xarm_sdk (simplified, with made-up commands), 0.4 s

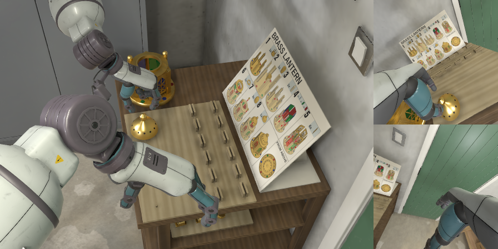R 491 -488 428, 0 -1 -100, 90 -44 0, 119, tips 21 -14 152, 30 130 154, 6 130 155. L 571 41 124, 0 0 -100, -99 10 0, 25, tips 22 -26 153, 22 -89 155, 8 -54 93. Base. Camera 382 -878 1109, 22 62 -75, 95 -32 2
right.set_servo_cartesian([491.3, -488.3, 428.1, -180.0, 0.5, 63.7])
right.set_gripper_position(850)
right.move_thumb(21.3, -13.6, 151.9)
right.move_index(29.9, 129.6, 153.6)
right.move_middle(5.8, 130.3, 154.5)
left.set_servo_cartesian([571.3, 41.0, 123.8, 180.0, 0.0, -96.0])
left.set_gripper_position(177)
left.move_thumb(21.5, -26.4, 153.2)
left.move_index(22.1, -89.4, 154.7)
left.move_middle(8.4, -53.7, 92.8)
base.move(0.0, 0.0, 0.0)

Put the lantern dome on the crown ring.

right.set_servo_cartesian([491.5, -487.9, 428.3, -180.0, 0.5, 63.7])
right.move_thumb(21.2, -13.5, 151.9)
right.move_middle(5.7, 130.2, 154.5)
left.set_servo_cartesian([571.1, 41.4, 87.1, 180.1, 0.0, -96.0])
left.set_gripper_position(176)
left.move_thumb(22.0, -26.9, 153.1)
left.move_index(21.8, -88.6, 154.6)
left.move_middle(8.3, -53.9, 93.1)
base.move(0.0, -0.1, 0.0)
